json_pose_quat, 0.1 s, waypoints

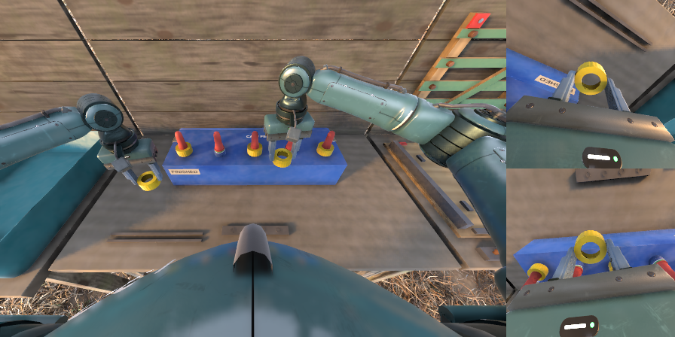R 464 -85 223, 1 1 -100, -15 99 1, 54. L 421 310 170, -1 1 -100, -25 97 1, 54. Base. Head 0 48. Camera 108 0 556, 67 0 -74, 0 -100 0
{"right": {"position": [0.464, -0.085, 0.223], "rotation": [0.003, -0.077, 0.997, 0.003], "gripper": 0.054}, "left": {"position": [0.421, 0.310, 0.170], "rotation": [0.002, 0.128, -0.992, -0.005], "gripper": 0.054}, "base": [0.000, 0.000, 0.000], "head": [-0.001, 0.835]}

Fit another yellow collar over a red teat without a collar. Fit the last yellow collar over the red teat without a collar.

{"right": {"position": [0.491, -0.094, 0.246], "rotation": [0.002, -0.227, 0.974, 0.003], "gripper": 0.049}, "left": {"position": [0.458, 0.269, 0.201], "rotation": [0.000, 0.264, -0.964, -0.004], "gripper": 0.050}, "base": [-0.001, 0.000, 0.000], "head": [0.000, 0.833]}
